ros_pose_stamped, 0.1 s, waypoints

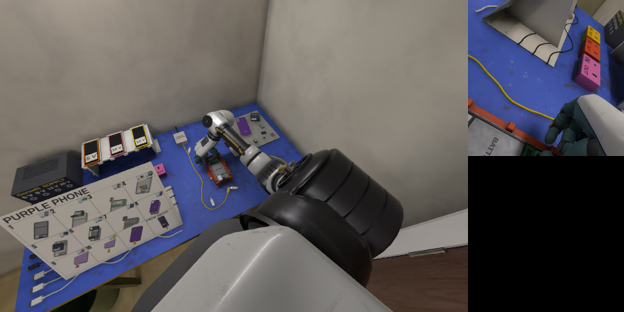R 427 -297 30, -9 0 -100, 39 92 -3, 2, tips 19 35 102, 18 62 108, 7 43 74, -10 40 66, -22 39 60. Base. Head -47 55. Camera 35 -55 717, 39 -42 -82, -73 -68 0
pose: {position: {x: 0.4266, y: -0.2971, z: 0.0298}, orientation: {x: -0.199, y: -0.979, z: 0.008, w: 0.044}}
gripper: {position: 0.0022}
thumb: {thumb_x: 0.0185, thumb_y: 0.0351, thumb_z: 0.1021}
index: {index_x: 0.0178, index_y: 0.0616, index_z: 0.1083}
middle: {middle_x: 0.0066, middle_y: 0.0430, middle_z: 0.0745}
ring: {ring_x: -0.0097, ring_y: 0.0403, ring_z: 0.0658}
little: {little_x: -0.0216, little_y: 0.0392, little_z: 0.0595}
base: {forward: 0.0000, left: 0.0000, turn_left: 0.000}
head: {pan: -0.817, tilt: 0.961}

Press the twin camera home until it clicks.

pose: {position: {x: 0.4242, y: -0.2939, z: 0.0123}, orientation: {x: -0.199, y: -0.979, z: 0.002, w: 0.051}}
gripper: {position: 0.0080}
thumb: {thumb_x: 0.0149, thumb_y: 0.0287, thumb_z: 0.1115}
index: {index_x: 0.0176, index_y: 0.0615, index_z: 0.1082}
middle: {middle_x: 0.0065, middle_y: 0.0431, middle_z: 0.0747}
ring: {ring_x: -0.0097, ring_y: 0.0403, ring_z: 0.0652}
little: {little_x: -0.0214, little_y: 0.0393, little_z: 0.0595}
base: {forward: 0.0000, left: -0.0006, turn_left: 0.001}
